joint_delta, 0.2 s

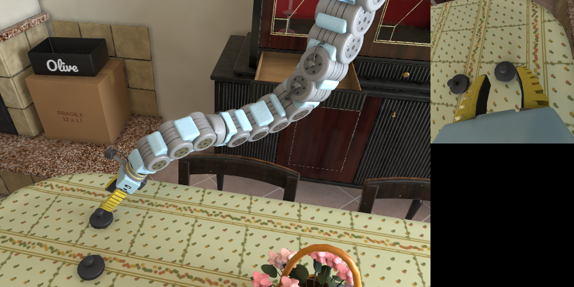R joints -4 7 15 22 8 -24 -149, 756 -195 98, 59 -33 -74, -48 -88 0, 54. Torso joints 335. Base. Camera 862 533 810, -44 -66 -61, -84 55 1

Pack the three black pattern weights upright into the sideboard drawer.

R487508499481497517492499 B500500500
